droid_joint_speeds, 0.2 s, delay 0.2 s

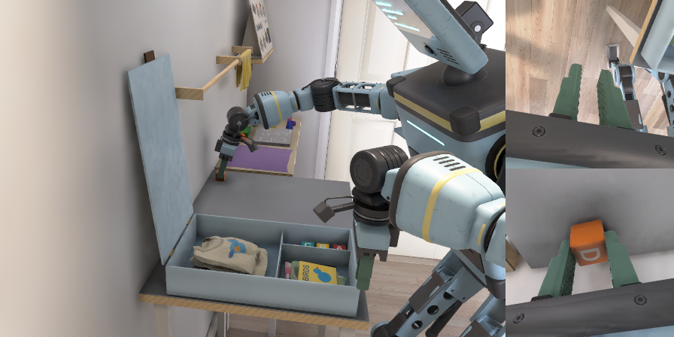R joints 102 63 -95 65 -92 58 -166, 576 -570 29, 25 -5 -97, 19 98 0, 31. L joints 120 65 -91 131 -86 91 -129, 375 270 179, 0 0 -100, -27 -96 0, 18. Torso joints 428. Base. Camera 663 890 648, -13 -92 -38, -99 12 4

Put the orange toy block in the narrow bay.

[0.14, 0.21, 0.03, 0.38, -0.08, 0.16, 0.22, 0.81, 0.00, 0.00, 0.00, 0.00, 0.00, 0.00, 0.00, 0.84, 0.000, 0.000, 0.000, 0.00]
